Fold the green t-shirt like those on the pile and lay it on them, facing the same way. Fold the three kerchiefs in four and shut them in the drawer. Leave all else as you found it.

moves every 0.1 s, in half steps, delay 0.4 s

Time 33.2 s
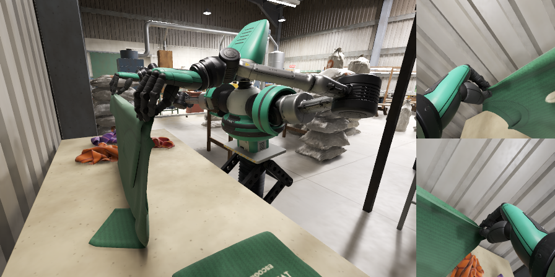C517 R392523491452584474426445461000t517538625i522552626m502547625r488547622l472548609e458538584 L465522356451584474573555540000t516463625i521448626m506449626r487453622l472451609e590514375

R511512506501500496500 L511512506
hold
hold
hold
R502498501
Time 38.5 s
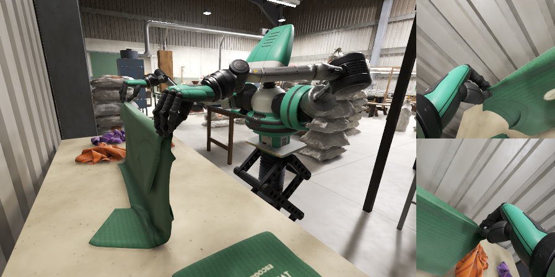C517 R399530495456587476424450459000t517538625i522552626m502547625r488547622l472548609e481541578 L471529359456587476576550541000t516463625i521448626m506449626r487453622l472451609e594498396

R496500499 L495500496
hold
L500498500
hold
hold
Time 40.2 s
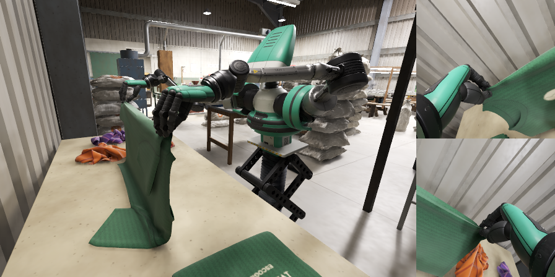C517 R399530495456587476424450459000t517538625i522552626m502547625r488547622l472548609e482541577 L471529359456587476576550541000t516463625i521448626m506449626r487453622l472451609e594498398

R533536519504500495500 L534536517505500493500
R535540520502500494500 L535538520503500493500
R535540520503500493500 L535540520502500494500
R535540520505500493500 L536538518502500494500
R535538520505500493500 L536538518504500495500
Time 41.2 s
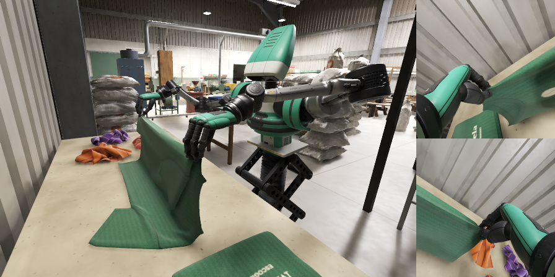C517 R417550504464591481419459457000t517538625i522552626m502547625r488547622l472548609e490547595 L489549368464591481580541544000t516463625i521448626m506449626r487453622l472451609e610506394

R534538517503500493500 L534538517503500493500
R533538519503500493500 L536538518503500493500
R535540520505500493500 L536540518503500493500
R535540520505500493500 L535538520504500495500
R533540519502500494500 L536540518504500495500
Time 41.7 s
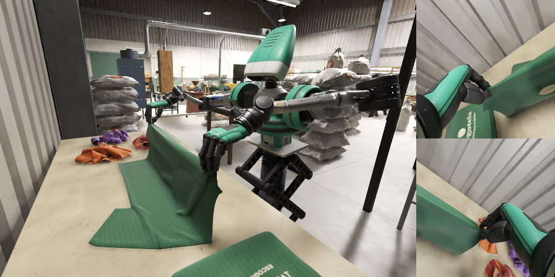C517 R426561509469594483418465456000t517538625i522552626m502547625r488547622l472548609e496546604 L498560374469594483583535544000t516463625i521448626m506449626r487453622l472451609e618512393

R533538519502500494500 L534540517502500494500
R535538520505500493500 L534540517503500493500
R535538520505500493500 L535538520503500493500
R533540519502500494500 L535538520505500493500
R533540519502500494500 L536540518504500495500i497526487
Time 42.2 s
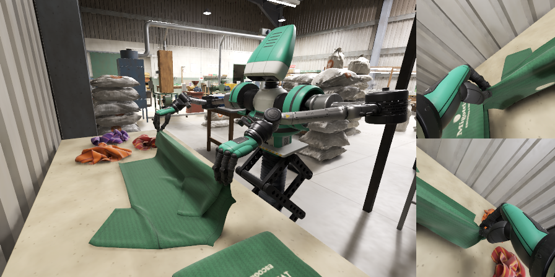C517 R436572514474595486416470455000t517538625i522552626m502547625r488547622l472548609e502544611 L508571379474595486584530545000t516463625i521448626m506449626r487453622l472451609e626522393

R535538520505500493500 L536540518502500494500
R535538520505500493500 L536540518503500493500
R533540519502500494500 L534540517503500493500
R533540519502500494500 L534540517502500494500e526546521
R535540520504500495500 L536540518501500496500e531542525
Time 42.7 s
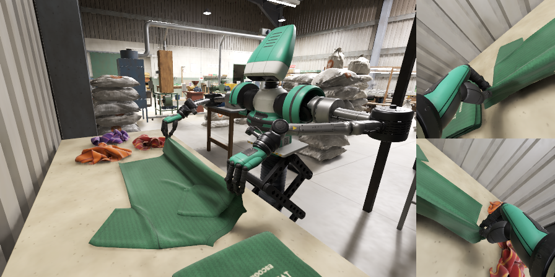C517 R446583520479597489414476454000t517538625i522552626m502546625r488547622l472548609e508539617 L518582384479597489586524546000t516463625i521448626m506449626r487453622l472451609e635536395

R535538520 L536540518501500496500e528542528
R535538520501500496500 L535538520504500495500e532538529
R533540519502500494500 L535538520
R533540519502500494500 L536540518501500496500
R532536517501500496500 L532536517501500496500
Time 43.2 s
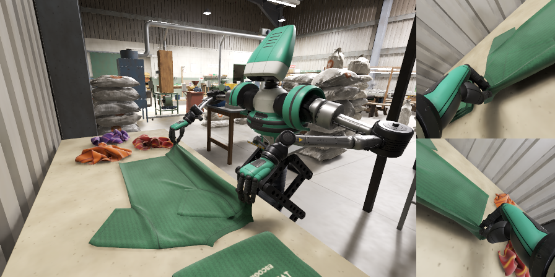C517 R455594525483598491413481454000t517538625i522552626m502546625r488547622l472548609e512534621 L528593389483598491587519546000t516463625i521448626m506449626r487453622l472451609e643549401

R528532517503500497500 L528532515501500496500
R523526513 L523526513501500496500
R518520509501500498500 L518520509501500496500
R509510505 L509510504
R503504503501500498500
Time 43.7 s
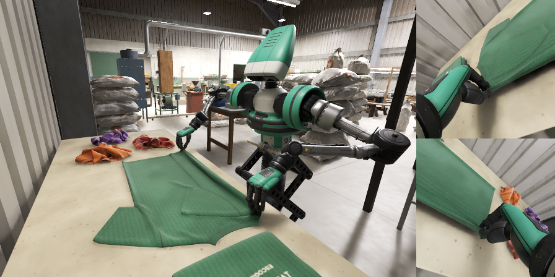C517 R464603529486599493413484454000t517538625i522552626m502546625r488547622l472548609e514531622 L536602393486599492587516547000t516463625i521448626m506449626r487453622l472451609e649555408

hold
R499500502
hold
hold
hold
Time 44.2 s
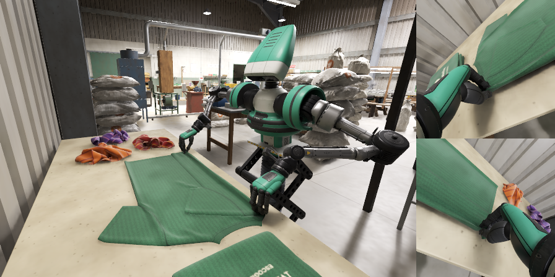C517 R467607531487599493413486453000t517538625i522552626m502546625r488547622l472548609e515530623 L539606395487599493587514547000t516463625i521448626m506449626r487453622l472451609e652557412

Rt503537481i496476488m503491495r500501500l500501500 Lt504461479i497524488m499512493r500499500l500499500
Rt501520491i498492496m501502498r499511502l498509502 Lt502478490i499508496m499500497r499489501l496491502
Rt499494499i499514501m500522503r499523501l498525502 Lt500507499i500485501m499485500r499478501l498477502
Rt498477500i500524499m500531502r499531501l500527500 Lt499522500i499475500m500474500r499471500l501471500
Rt498472501i499521499m501527500r501523499 Lt499527500i499476499m499476500r501481499l503478498
Rt499479500i500517498m502514498r501511498l501512498 Lt499519500i500483498
Rt500493500i499507499r501503498l501506499 Lt500507500i500494499r501495499l501495499
Ri500502500m501501500 Lt500501500m500499500
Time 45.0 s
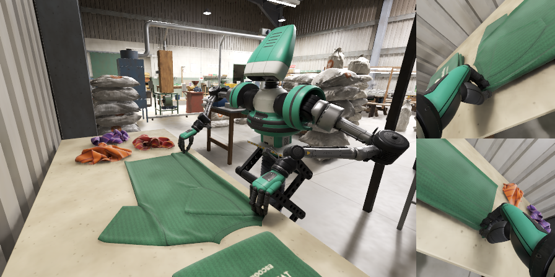C517 R467607531488599493413486454007t516538623i521560627m502559626r487563623l470565612e515530623 L539606395488599493587514547007t516463624i521441626m505440625r486438623l469436611e652557412

Rt500501500
Lt500499500
hold
hold
hold
